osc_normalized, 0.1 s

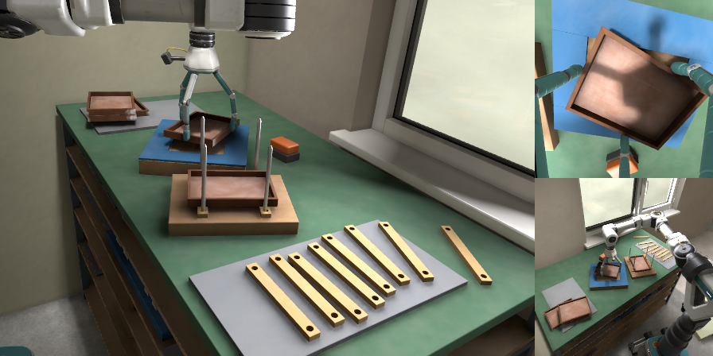R 382 -502 885, 0 1 -100, 90 -44 0, 143, tips 0 -72 200, 70 41 200, -70 42 199. Base. Camera -722 -491 1290, 88 -16 -44, -14 -99 8

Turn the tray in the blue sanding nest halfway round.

[0.000, 0.005, 0.004, 0.001, -0.004, 0.109, -0.47, 0.000, 0.000, 0.000, 0.000, 0.000, 0.000, 0.000, 0.000, 0.000, 0.000, 0.000, 0.000]
